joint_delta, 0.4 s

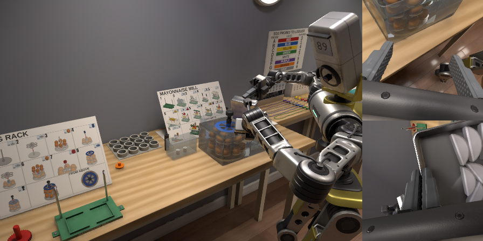R joints 97 101 -84 141 -72 30 72, 379 -213 1178, 66 66 -36, -15 -35 -93, 2. L joints 90 61 -79 125 -62 53 -29, 358 64 1122, 3 -77 -64, -100 -3 0, 80. Torso joints 453. Base. Camera 400 1079 1617, 20 -89 -41, -97 -22 0

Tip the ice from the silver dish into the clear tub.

R653624249484824433104498 L501500500500500501501500 B500500500
